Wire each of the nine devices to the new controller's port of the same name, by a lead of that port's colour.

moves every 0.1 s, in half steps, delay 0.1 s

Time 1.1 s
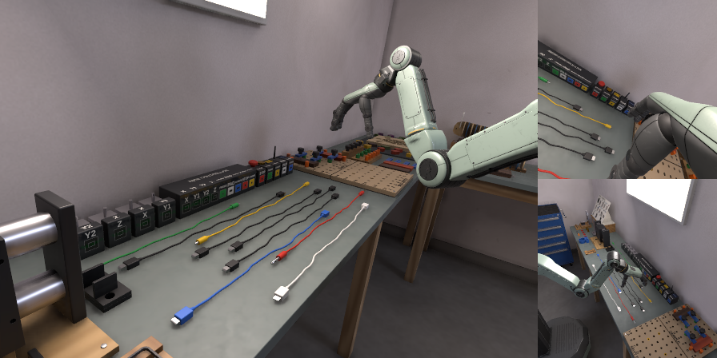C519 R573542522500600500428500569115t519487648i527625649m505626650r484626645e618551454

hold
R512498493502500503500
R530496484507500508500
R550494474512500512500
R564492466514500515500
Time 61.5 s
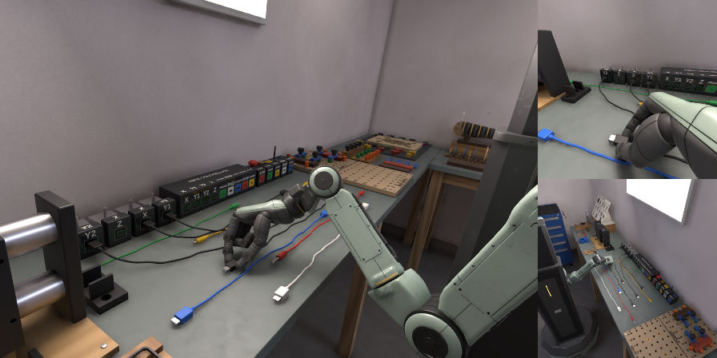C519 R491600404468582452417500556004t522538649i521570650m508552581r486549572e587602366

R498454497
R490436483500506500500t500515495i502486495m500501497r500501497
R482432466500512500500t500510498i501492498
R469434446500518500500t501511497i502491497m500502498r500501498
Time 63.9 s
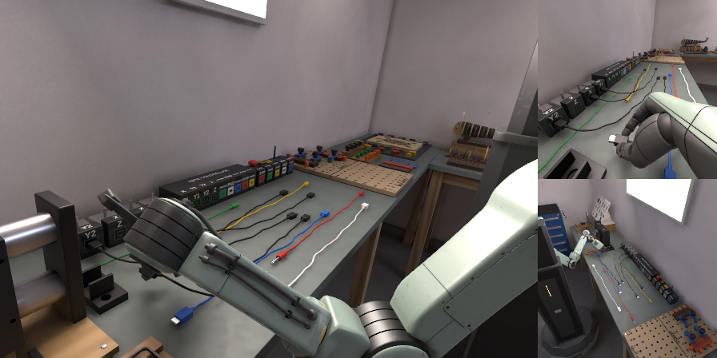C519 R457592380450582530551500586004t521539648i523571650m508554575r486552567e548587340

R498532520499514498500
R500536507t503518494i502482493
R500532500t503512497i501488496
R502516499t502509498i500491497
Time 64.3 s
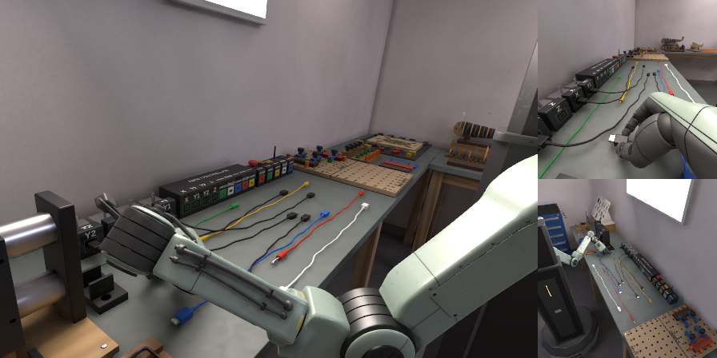C519 R456598386455582536563500578004t521539648i522571650m508554575r486552567e545585342

hold
R500500500
hold
Rt501505499i501495499
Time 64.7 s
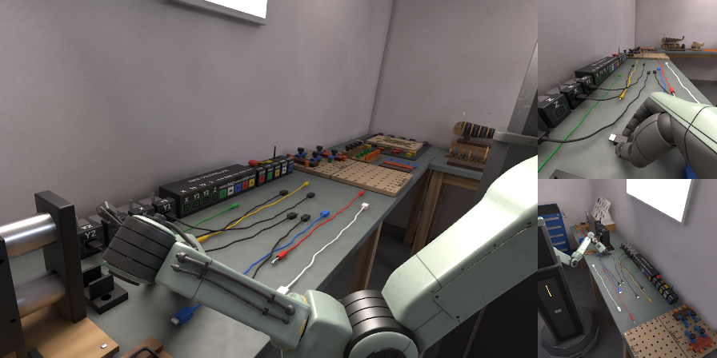C519 R456600385455582536562500578006t522538649i521571650m508554575r486552567e546586342

R500498500t500501500i500499500
Rt500499500i500501500
R500496500
R503486498t500499500i500501500
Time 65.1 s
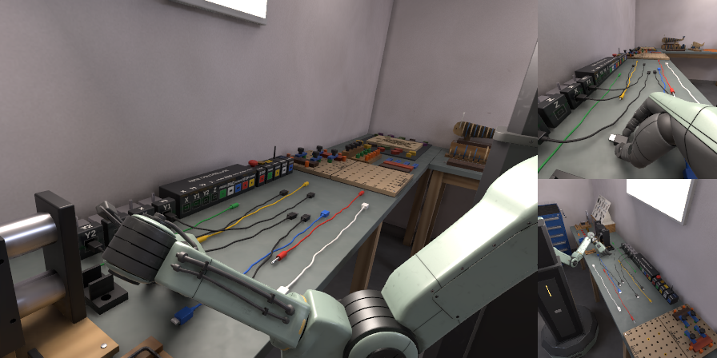C519 R456600385455582536562500578008t522536649i521572650m508554575r486552567e546586342

R508464493
R511454491506492499500t500496500i499504500
R509466495517472494500t499494500i499507500m500499506r500498505
R506482499529456490500t498496500i499507500m500499505r500499506
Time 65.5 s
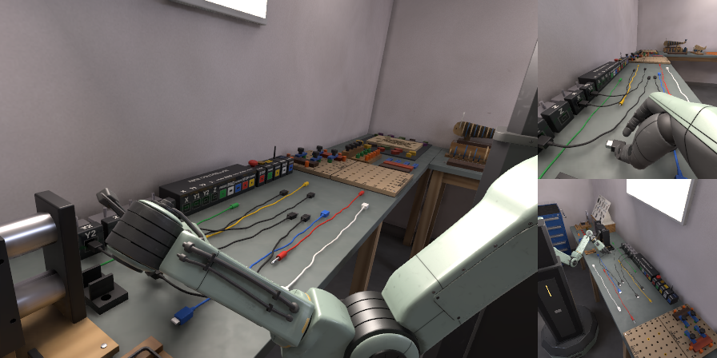C519 R458593384454581536558497582012t522534649i521575650m508554576r486551567e546585341

R504488500534448486500t498499500m499499509r500500508
R502490499535446488500m499500505r500499507
R500492500535446488500m500501505
R501492502535444488500m500500503r500498503
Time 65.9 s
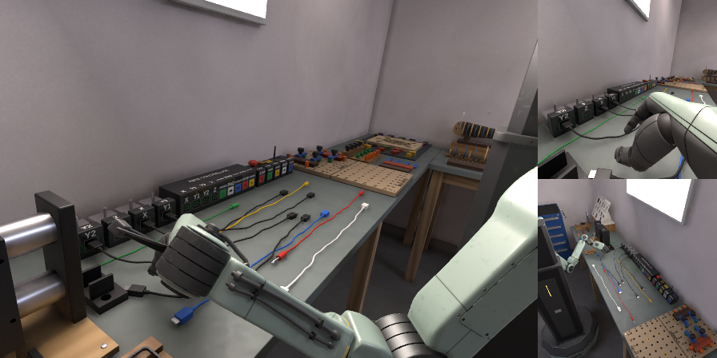C519 R458590384448577536521471593017t520531649i520581650m508553585r486550577e560594340

R502492503535444488500m500500503r500499502
R503492501536444490500m500500502
R501494502536444490500m500500502
R501498502533446489500m500500502
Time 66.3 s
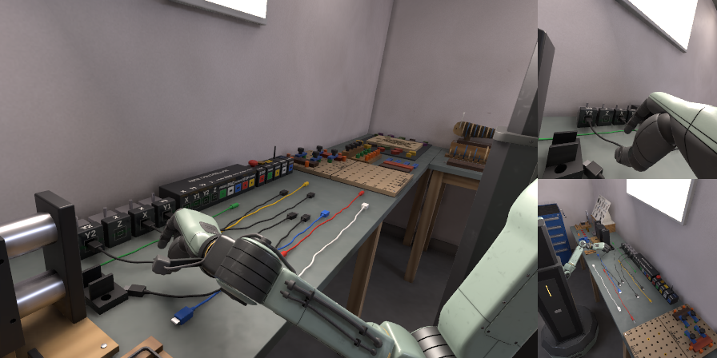C519 R458587384441574532478447582017t520531649i520581650m508553588r486548579e576601343

R501502502530450488500
R501502502527454491500
R501500502524460493500
R501500502522464494500
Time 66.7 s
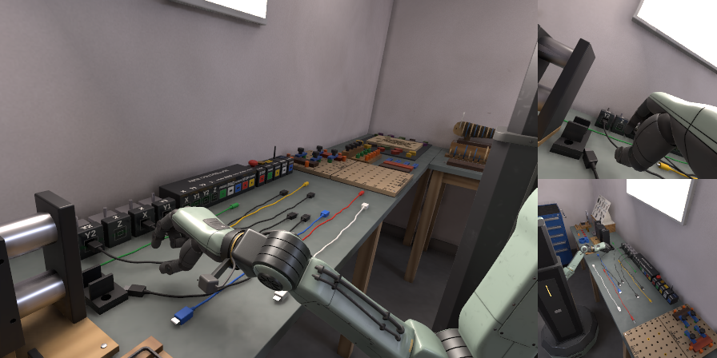C519 R458587384437573526448435555017t520531649i520581650m508553589r486548580e588604346

R501500502522464494500
R499500503519466493500
R499500503519468493500
R499500503519468493500
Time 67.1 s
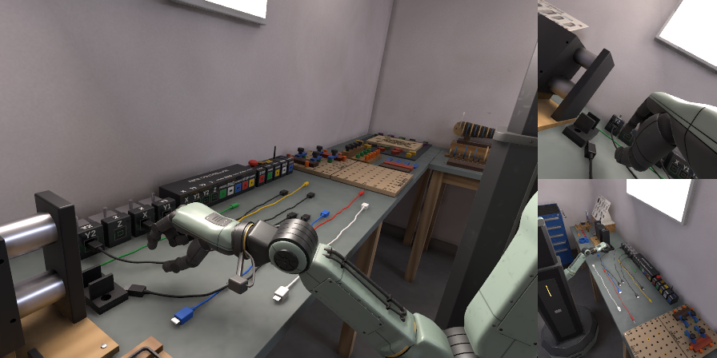C519 R457587384435573521432432528017t520531649i520581650m508553589r486548580e591605348

R499500503519468493500
R499498503521466492500
R498498501521464492500
R498500501523462491500
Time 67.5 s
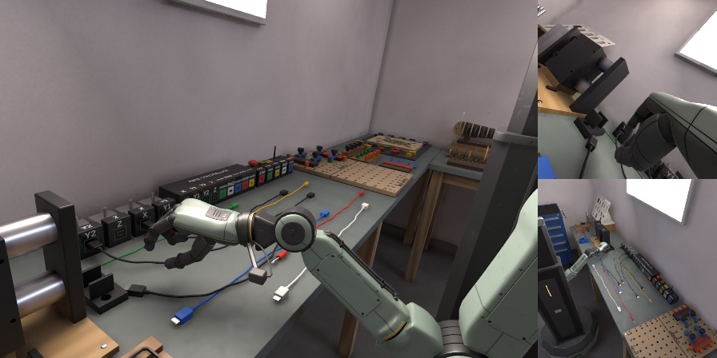C519 R457587385435574517425434499017t520531649i520581650m508553589r486548580e589604351

R498500501526456489500
R499500503528452488500
R499500503530448488500
R498500501534446486500
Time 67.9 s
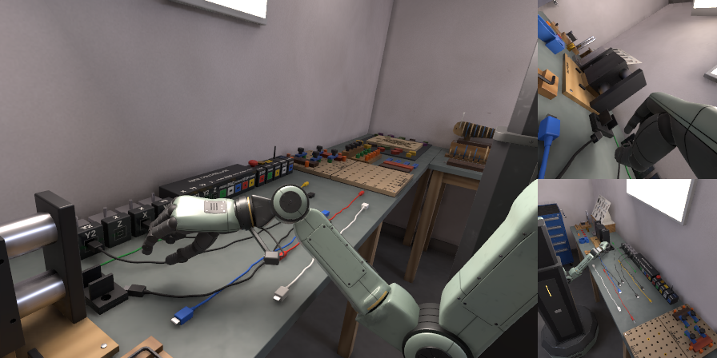C519 R457587385436576510427444461017t520531649i520581650m508553589r486548580e582602358

R498504501533444485500
R496508500533444485500
R496512500533446485500
R497512499535446484500
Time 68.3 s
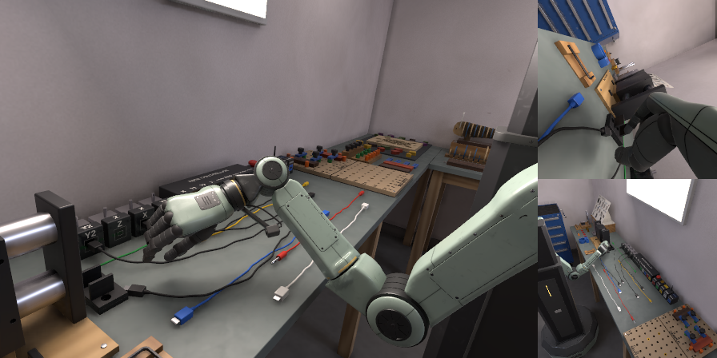C519 R457588384440580505448466422017t520531649i520581650m508553589r486548580e568595369

R497510499535444484500
R497510499533446485500
R497508499526458489500
R497506499520470490500
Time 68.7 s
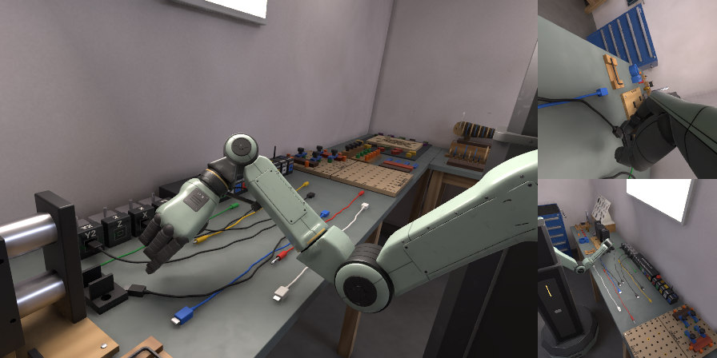C519 R456591384448585503483493402017t520531649i520581650m508553589r486548580e554585376

R499502498510482494500
R500500500
hold
hold
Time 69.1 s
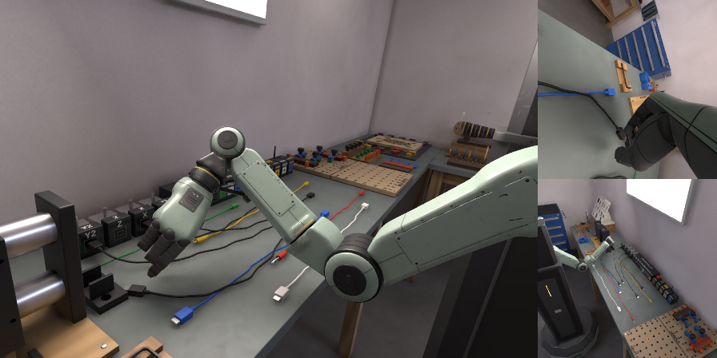C519 R456592384450587503494500400017t520531649i520581650m508553589r486548580e548580377

R493500481
R484500463
R482500455
R484500463
